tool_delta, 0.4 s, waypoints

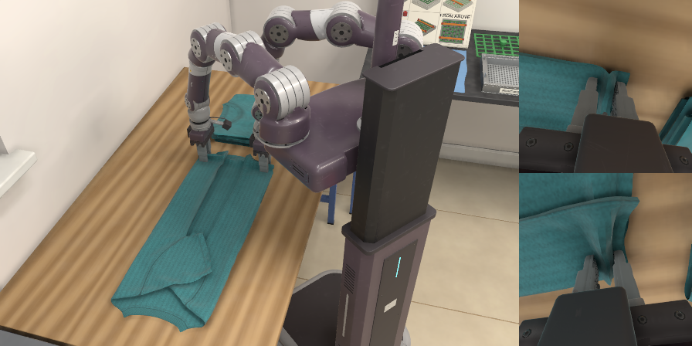R -27 1073 1305, -1 100 0, 29 0 96, 22. L -232 1073 1370, 0 100 0, 29 0 96, 22. Base. Camera 1090, -3 65 76, 100 4 0

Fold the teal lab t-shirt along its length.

R499499503500499500488 L500500504501500501488 B500500500
